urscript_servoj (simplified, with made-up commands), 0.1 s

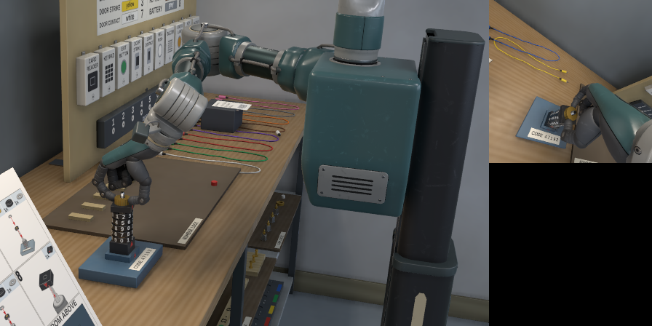R joints 93 26 -99 128 54 -96 112, 435 14 126, -1 0 -100, 99 -17 -1, 15, tips 17 26 107, 17 67 107, 7 45 62, -10 43 56, -22 42 51. Torso joints 650. Base. Camera 16 1088 605, 17 -93 -32, -98 -20 6
servoj([1.6282, 0.4554, -1.7199, 2.2307, 0.9469, -1.6824, 1.9482])
rq_move(215)
set_thumb([0.017, 0.026, 0.107])
set_index([0.017, 0.067, 0.107])
set_middle([0.007, 0.045, 0.062])
set_ring([-0.010, 0.043, 0.056])
set_little([-0.022, 0.042, 0.051])
set_torso([0.650])
set_base([0.000, 0.000, 0.0000])

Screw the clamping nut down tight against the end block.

servoj([1.6404, 0.5986, -1.7477, 2.2835, 0.8778, -1.3835, 1.5569])
rq_move(205)
set_thumb([0.016, 0.024, 0.107])
set_index([0.017, 0.069, 0.107])
set_ring([-0.011, 0.042, 0.057])
set_little([-0.021, 0.042, 0.051])
set_torso([0.652])
